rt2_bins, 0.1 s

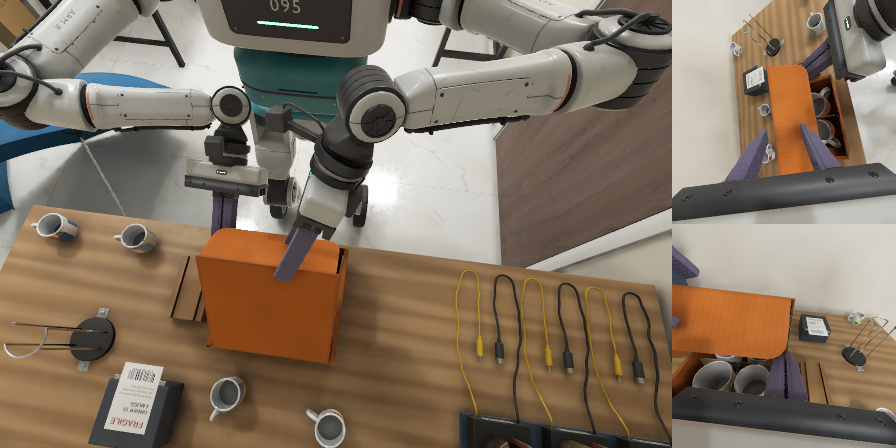R 492 -91 974, 85 -4 -53, -6 -100 -2, 2. L 505 47 1073, 44 -35 -83, -88 2 -47, 60. Base. Camera 629 123 1559, -35 -2 -94, -11 99 2

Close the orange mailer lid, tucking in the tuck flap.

0 128 128 128 128 128 128 196 129 128 127 128 128 128 136 128 128 128
